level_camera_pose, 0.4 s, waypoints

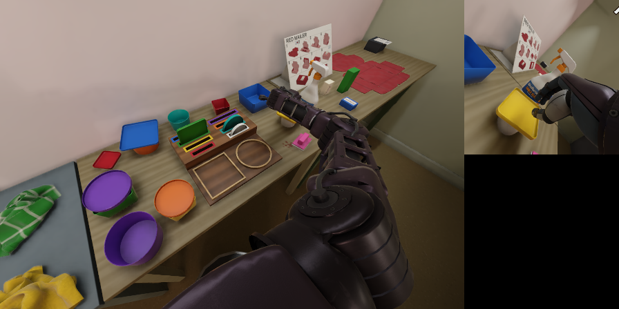R 258 484 644, 29 91 30, 59 -42 69, 14, tips 12 26 104, 19 53 106, 5 53 105, -8 34 55, -18 33 50. Base. Head -36 53. Camera 627, 0 80 60, 100 0 0
R564621411529591530559458569014t500500500i500500500m500500500r500500500l500500500 B500500500 E500500

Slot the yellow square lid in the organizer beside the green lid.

R565621411528591531562458567014r500500499l501499499
